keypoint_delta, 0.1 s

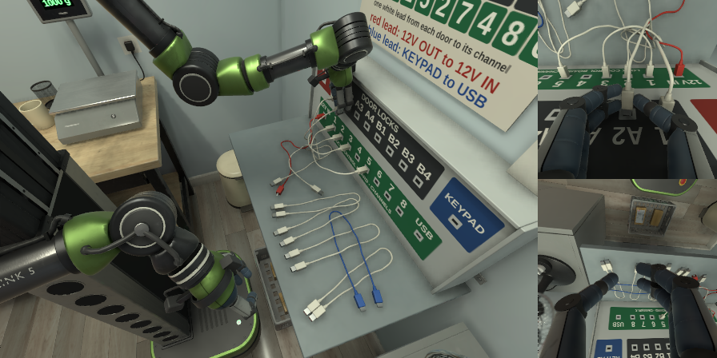R -68 491 153, 32 93 18, -50 0 87, 23, tips 0 -21 146, 12 20 147, -12 20 147. L 185 447 647, 17 98 5, -20 -2 98, 13, tips 0 15 144, 12 -15 146, -12 -14 146. Base. Camera 657, -4 76 64, 100 5 0

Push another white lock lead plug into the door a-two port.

R500500500502500496498500504t500500500i500500500m500500500 L499500500499501504501501495t500500500i500499500m500498500 B500500500
